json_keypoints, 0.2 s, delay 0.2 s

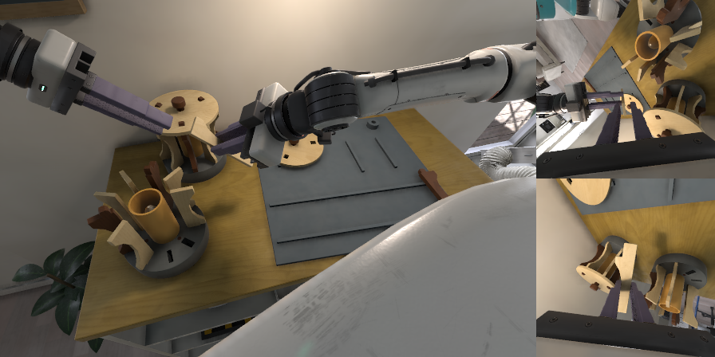R 504 -159 197, 69 38 -62, -67 66 -34, 21. L 533 -66 266, -18 -68 -71, 64 46 -61, 23. Base. Head -32 50. Camera 135 -41 534, 54 -34 -77, -53 -85 0
{"right": {"points": [421.6, -204.6, 270.9, 518.1, -172.5, 204.0, 490.8, -145.3, 190.2]}, "left": {"points": [555.4, 15.6, 351.1, 547.3, -56.6, 253.2, 519.7, -76.4, 279.5]}, "base": [0.0, 0.0, 0.000], "head": [-0.562, 0.874]}

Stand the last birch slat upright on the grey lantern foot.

{"right": {"points": [423.9, -179.2, 273.6, 516.7, -137.5, 209.2, 503.2, -125.2, 200.9]}, "left": {"points": [555.3, 15.5, 350.4, 547.2, -56.6, 252.4, 519.6, -76.4, 278.7]}, "base": [0.1, -0.1, 0.000]}
